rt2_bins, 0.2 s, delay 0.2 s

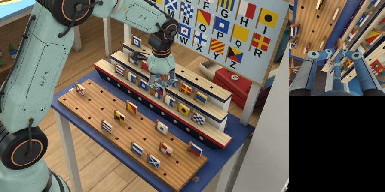R 465 -59 947, 6 2 -100, 100 -1 6, 3, tips 0 -13 145, 5 5 143, -6 5 143. Base. Camera -236 -592 1733, 55 47 -69, 67 -74 2

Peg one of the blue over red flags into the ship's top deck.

0 151 156 136 127 129 128 246 128 128 128 128 128 128 127 128 129 128 128 128
